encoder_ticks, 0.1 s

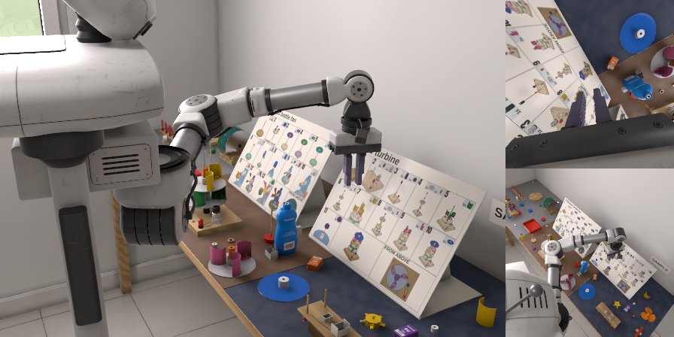R joints -68 102 78 92 77 100 71, 734 182 226, 0 -1 -100, -99 14 -1, 15. Torso joints 595. Base. Camera 129 -853 698, 30 89 -35, 95 -32 0
1273,3204,2941,3100,2925,3188,2861,15,595,0,0,2048

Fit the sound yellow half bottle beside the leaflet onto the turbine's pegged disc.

1278,3205,2941,3099,2925,3188,2855,15,595,0,0,2048
